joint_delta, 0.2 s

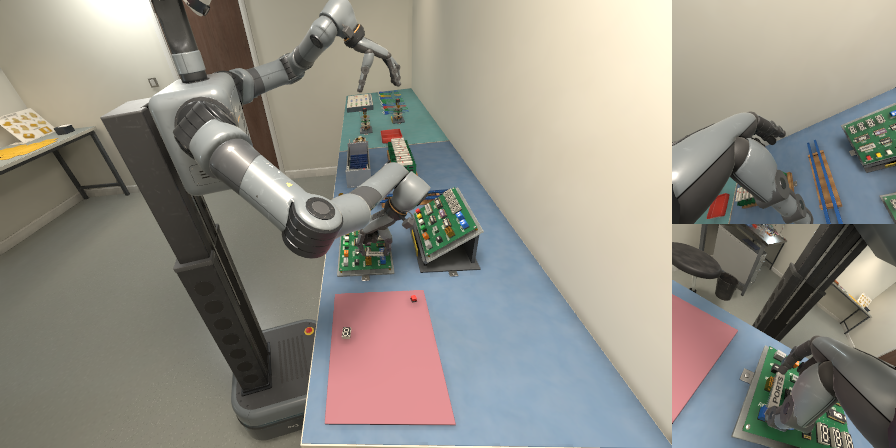R joints 35 53 -52 101 96 -93 -106, 419 -194 925, -1 0 -100, -89 46 1, 31, tips 17 14 124, 26 78 125, 6 44 70, -13 41 62. L joints 74 60 -45 123 66 -98 71, 552 95 1322, 0 0 -100, -100 0 0, 96, tips 17 13 122, 29 -106 123, 6 -107 125, -18 -107 121. Torso joints 802. Base. Camera 221 -877 1509, 11 82 -56, 97 -22 -12

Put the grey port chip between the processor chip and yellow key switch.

R547438450486467441436486t500503500i500497499m500500501r500500500 L500500500500500501500500 B500500500
